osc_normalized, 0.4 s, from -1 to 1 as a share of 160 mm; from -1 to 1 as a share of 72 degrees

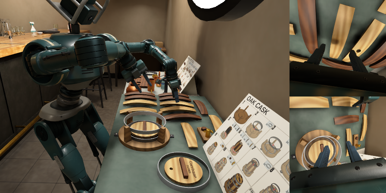R 359 65 224, 40 37 -83, 69 48 55, 46. L 458 322 94, 23 12 -96, -46 89 0, 66. Base. Camera 705 -790 531, -35 87 -36, 92 38 4

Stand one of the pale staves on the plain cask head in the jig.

[-0.170, 0.281, 0.461, 0.173, -0.248, 0.114, 0.16, 0.000, 0.000, 0.000, 0.000, 0.000, 0.000, -0.21, 0.000, 0.000, 0.000]
